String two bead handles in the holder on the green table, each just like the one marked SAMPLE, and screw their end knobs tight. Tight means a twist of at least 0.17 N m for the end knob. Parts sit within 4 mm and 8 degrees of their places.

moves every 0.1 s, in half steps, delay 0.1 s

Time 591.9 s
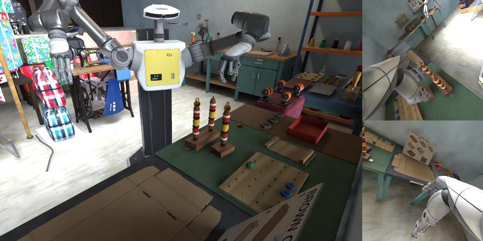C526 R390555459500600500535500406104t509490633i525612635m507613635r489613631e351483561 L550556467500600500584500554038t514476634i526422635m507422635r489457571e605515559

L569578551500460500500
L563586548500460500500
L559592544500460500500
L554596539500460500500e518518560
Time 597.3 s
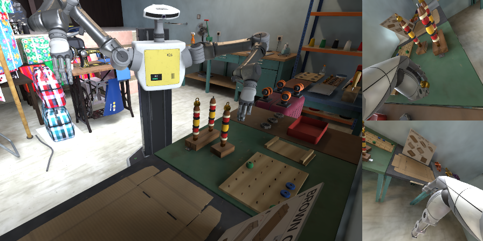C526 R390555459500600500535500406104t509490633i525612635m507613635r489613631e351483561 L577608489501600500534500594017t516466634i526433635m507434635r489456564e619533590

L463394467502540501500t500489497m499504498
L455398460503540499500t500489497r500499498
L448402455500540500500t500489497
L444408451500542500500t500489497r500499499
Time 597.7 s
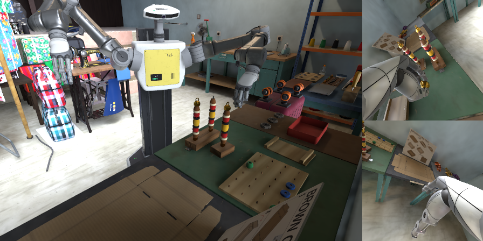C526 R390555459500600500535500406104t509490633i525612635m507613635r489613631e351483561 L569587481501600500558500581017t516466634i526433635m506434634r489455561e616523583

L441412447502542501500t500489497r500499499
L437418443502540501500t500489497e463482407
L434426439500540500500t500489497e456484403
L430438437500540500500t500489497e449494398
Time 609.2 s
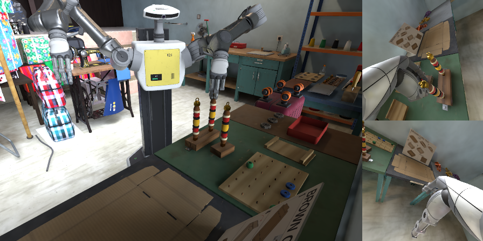C526 R390555459500600500535500406104t509490633i525612635m507613635r489613631e351483561 L537573465501600500515500599017t516467634i525434636m507433635r489453560e594498557

L502498501501590503500e542588482
L504498502501594503500e543624461
L503498504501602503500
L501496503503608504500
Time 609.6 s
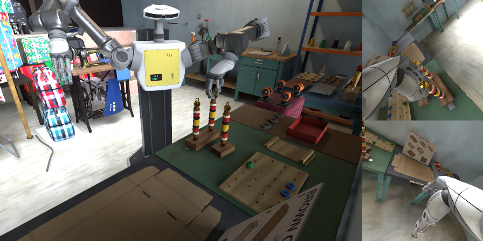C526 R390555459500600500535500406104t509490633i525612635m507613635r489613631e351483561 L537573465501600499579500562017t516467634i525434636m507433635r489453560e602513555

L496496503504612502500
L496496503504614502500
L498496504502616501500
L498498504502616501500e415518405
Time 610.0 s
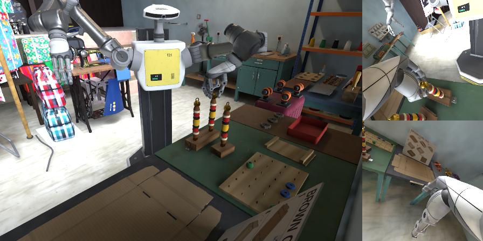C526 R390555459500600500535500406104t509490633i525612635m507613635r489613631e351483561 L537573465500600499599500487017t516467634i525434636m507433635r489453560e597528540

L498498504503608499500
L496496503503570499500
L498496504503528499500
hold
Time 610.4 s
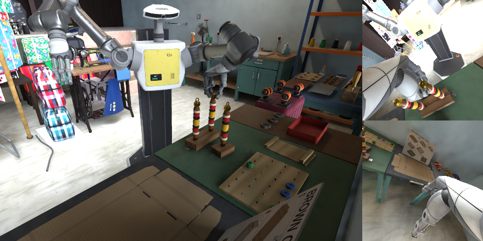C526 R389555459500600500535500406104t509490633i525612635m507613635r489613631e351482561 L536573464499600500574501433017t516467634i525434636m507433635r489453560e584532525

hold
hold
hold
L499496502
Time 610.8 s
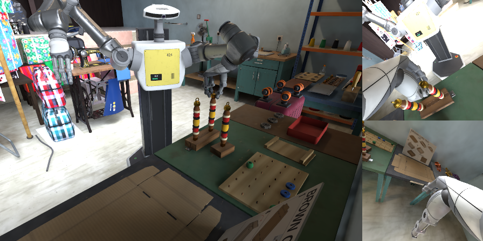C526 R390555459500600500535500406104t509490633i525612635m507613635r489613631e351482561 L537573465499600500574501432017t516467634i525434636m507433635r489453560e583532524

hold
hold
L500496504500490500500t501492498i499505498m500503499e501490503
L501496503500472500500t500497500i500502500m500501500
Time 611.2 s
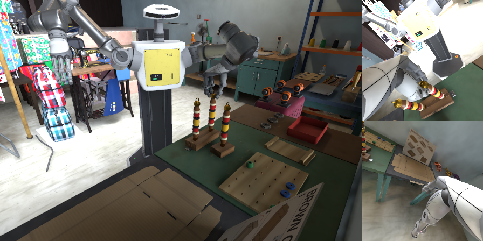C526 R390555459500600500535500406104t509490633i525612635m507613635r489613631e351482561 L536573465499600500574501432017t516467634i525434636m507433635r489453560e583532524

L501496503498438499500t500501500i500499500m500499500
L501496503498406499500e568488566
L503498504499388502500i500499500e575472585
L503498504499384502500t500501500i500499500m500499500
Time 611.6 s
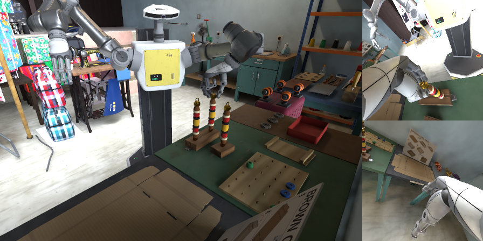C526 R390555459500600500535500406104t509490633i525612635m507613635r489613631e351483561 L536572464501600500597499476020t515469634i525433636m507432635r489453560e591529532

L503498504497384501500t500503500i500497500m500497500
L501498503496388503500t499504500i500496500m500496500e537442584
L501498503496394503500t500502500m500498500
L500496504496402503500i500497500m500499500r500502504e495420553
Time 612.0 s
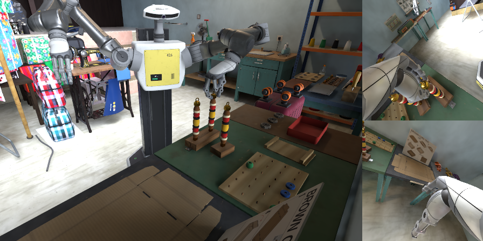C526 R390555459500600500535500406104t509490633i525612635m507613635r489613631e351483561 L537573464501600501589498546025t515471634i525430636m507429635r489453560e601519550

L498498504497408501500t500499500m500499500r500501505
L498498504496410500500r500501506
L498500504496408500500r500501506
L500498504497400501500r500501505
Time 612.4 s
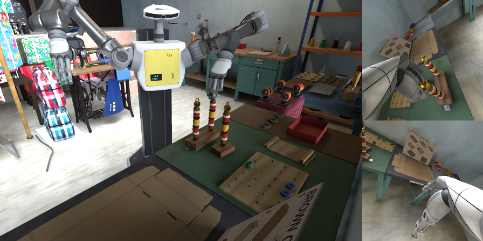C526 R390555459500600500535500406104t509490633i525612635m507613635r489613631e351483561 L537572465500600501533499594028t515471634i525428636m507428635r489454566e599505557

L501498503498390499500r500502504e455472456
L500498500499386497500r500501503
L498498499499384497500e416460431
L499498502499384497500
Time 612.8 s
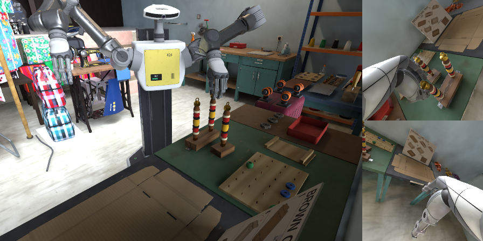C526 R390555459500600500535500406104t509490633i525612635m507613635r489613631e351483561 L537572465499600500458499591028t515471634i525427636m507427635r489456571e591500551

L501498503500384496500
L501498503502386496500e392472430
L501498503502386496500e386474436
L498496504502384496500
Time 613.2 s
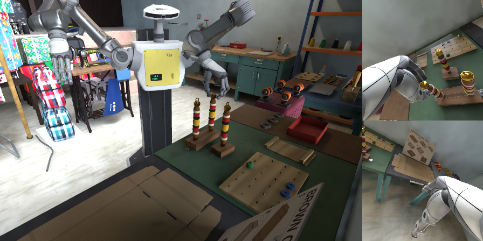C526 R390555459500600500535500406104t509490633i525612635m507613635r489613631e351483561 L537573464498600500405499531028t515471634i525427636m507427635r489456571e573493537

L498496504502392496500e396494452
L500498504502432496500
L501496503502472496500e460496487
hold
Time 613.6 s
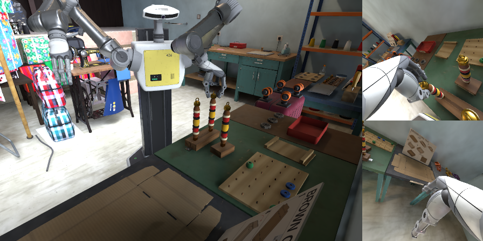C526 R389555459500600500535500406104t509490633i525612635m507613635r489613631e351483561 L536572465500600500404500471028t515471634i526427636m507427635r489456571e555491529

L503498504500500500500
hold
hold
hold
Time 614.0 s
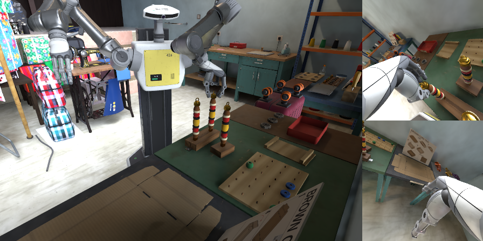C526 R390555459500600500535500406104t509490633i525612635m507613635r489613631e351483561 L537572465500600500405500470028t515471634i526427636m507427635r489456571e553490529

hold
hold
L503500504
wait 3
Lt501497500i500505500m500503500
Lt501495500i500506500m500504500
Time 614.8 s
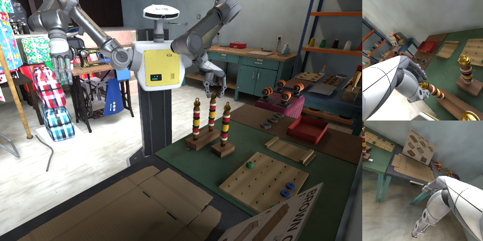C526 R390555459500600500535500406104t509490633i525612635m507613635r489613631e351483561 L537573465500600500405500470028t515471634i526427636m507427635r489456571e553490529

Li500506499m500504500
Lt501496500i500506499m500505500
Lt500501500i500502500m500504500
Li500501500m500505500
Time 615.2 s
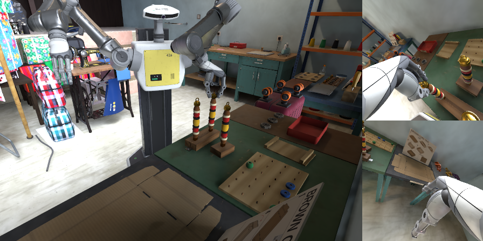C526 R390555459500600500535500406104t509490633i525612635m507613635r489613631e351483561 L537573465500600500405500470020t515468634i526433635m507432635r489456571e553490529

Lt501494498i499501499m500500499
Lt501488497i499504498m500501498r500500497
Lt501490498i499503499m500500499
Lt501492498m500503499r500500497
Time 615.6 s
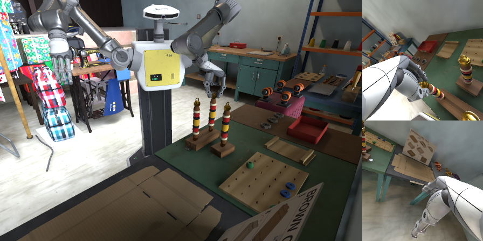C526 R390555459500600500535500406104t509490633i525612635m507613635r489613631e351483561 L537573465500600500405500470018t516468634i525433635m507433635r489456571e553490529

L501498503500508500500t500492498i499505499r500500497
L501498503500524500500t500492498r500500497
L503498504499550502500t500492498r500500497
L503498504499582502500t500492498r500500497
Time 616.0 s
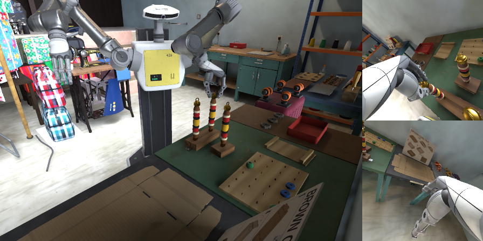C526 R390555459500600500535500406104t509490633i525612635m507613635r489613631e351483561 L537573465500600500402501482018t516467634i525433636m507433635r489456566e554490529

L503498504499604502500t500490497i499506498m500504498r500499497e575492547
L503500504500612500500t501489497m500505498r500499497
L501500503499614502500t501489497i499507498r500499497
L501500503499614502500t500489497r500499498e602526565
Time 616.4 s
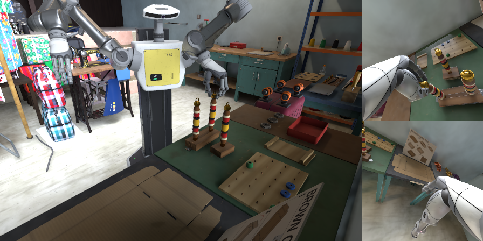C526 R390555459500600500535500406104t509490633i525612635m507613635r489613631e351483561 L537573465501600501414500551017t516467634i525434635m507433635r489455562e568489538

L500500504499614502500t500489497
L500500504499614502500t500489497r500498499e593540565
L503500504498614504500t500489497i499506498
L503500504498612504500t500489497e560534551
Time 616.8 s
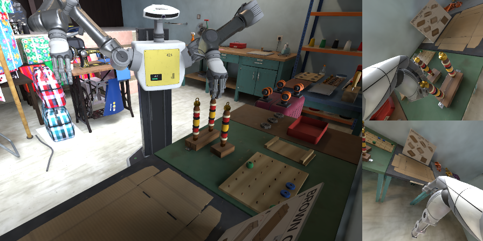C526 R390555459500600500535500406104t509490633i525612635m507613635r489613631e351483561 L536573465502600501478499598017t516467634i525434635m507433635r489454561e588495551

L504500502498606504500t500489497
L502500501501596503500t500489497
L503500499501590503500t500489497e534562490
L502500501501592503500t500489497e546610469
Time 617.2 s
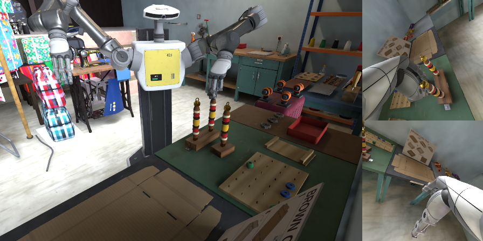C526 R390555459500600500535500406104t509490633i525612635m507613635r489613631e351483561 L537573465502600501542499591017t516467634i526434635m507433635r489453560e596500558

L504500502501598503500t500489497
L503500504501606503500t500489497
L498500504501612503500t500489497
L498500504504614502500t500489497
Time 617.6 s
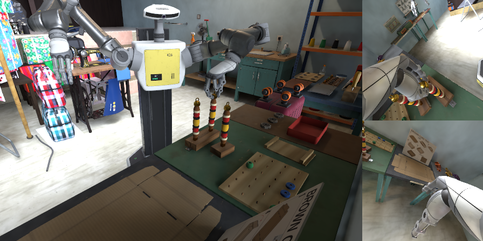C526 R390555459500600500535500406104t509490633i525612635m507613635r489613631e351483561 L537573465502600499590499544017t516467634i526434635m507433635r489453560e602519550

L498500504504614502500t500489497
L498500504504614502500t500489497e422532405
L498500504503614499500t500489497e410512410
L498500504503588499500t500489497
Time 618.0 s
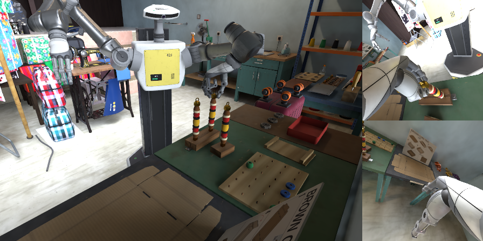C526 R390555459500600500535500406104t509490633i525612635m507613635r489613631e351483561 L537573465499600499590500456017t516467634i526434635m507433635r489453560e592530533

L498500504503544499500t500489497
Lt500489497
Lt500489497
Lt500489497
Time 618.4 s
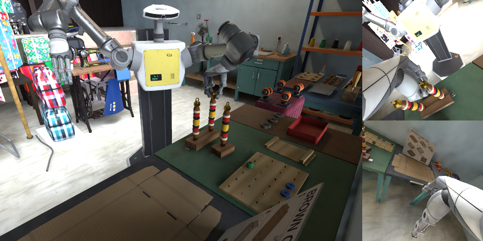C526 R390555459500600500535500406104t509490633i525612635m507613635r489613631e351483561 L537573465499600500573500432017t516467634i526434635m507433635r489453560e583530525

L499500502501492498500t500495499i500503499m500502499
L499500502501482498500t500501500i500499500m500499500e505490507
L501500503500452500500
L503500504500418500500m500499500
